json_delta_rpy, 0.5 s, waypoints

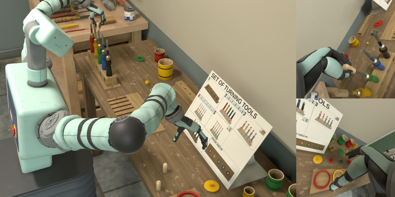R 463 -322 265, 0 0 -100, 78 -63 0, 81, tips 13 -10 103, 18 89 104, 3 90 105. L 455 647 287, 0 0 -100, -93 36 0, 10, tips 12 -27 104, 20 -49 105, 5 -51 105. Base. Camera -58 -1162 1146, 33 74 -58, 91 -40 0

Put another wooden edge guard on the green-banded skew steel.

{"right": {"position": {"x": -0.1, "y": -0.8, "z": -0.2}, "rotation": {"roll": 0.1, "pitch": 0.0, "yaw": 0.0}, "thumb": {"thumb_x": -0.1, "thumb_y": 0.0, "thumb_z": 0.0}}, "left": {"position": {"x": 0.0, "y": 0.0, "z": -14.0}, "rotation": {"roll": 0.0, "pitch": 0.0, "yaw": -0.7}, "grip": 0.00, "thumb": {"thumb_x": 2.4, "thumb_y": -10.2, "thumb_z": -2.5}, "index": {"index_x": -1.1, "index_y": 6.0, "index_z": -1.8}, "middle": {"middle_x": -0.4, "middle_y": 3.9, "middle_z": -1.7}}, "base": {"forward": 0.0, "left": -0.8, "turn_left": 0.0}}
